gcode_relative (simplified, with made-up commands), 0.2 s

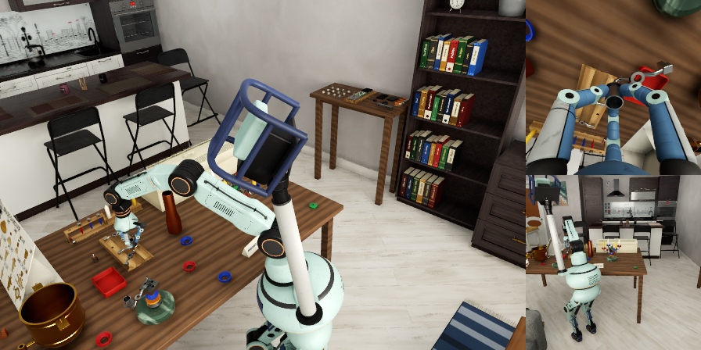R 565 -236 178, 1 -2 -100, 83 56 0, 20, tips 0 -16 146, 15 10 146, -17 10 146. Base. Camera 43 1044 1230, -3 -85 -52, -100 7 -6

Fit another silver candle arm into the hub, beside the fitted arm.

G91 G1 X1.1 Y20.9 Z10.6 A0.2 B0.3 C7.9 S5.3
